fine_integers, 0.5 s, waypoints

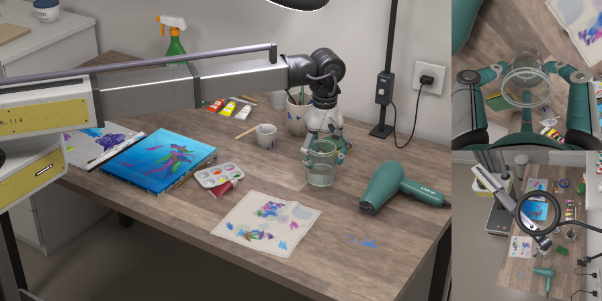R 578 623 84, 0 -1 -100, -95 -30 0, 68, tips 0 -43 146, 37 21 146, -35 20 146. Camera 1218 -640 982, -51 68 -53, 81 58 -3
57806,62304,8429,25314,-18502,30,6822,0,-4312,14625,3660,2124,14641,-3543,2043,14640

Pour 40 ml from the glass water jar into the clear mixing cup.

55393,61948,8490,25629,-18564,438,5326,0,-2088,14056,769,483,13568,-732,412,13567
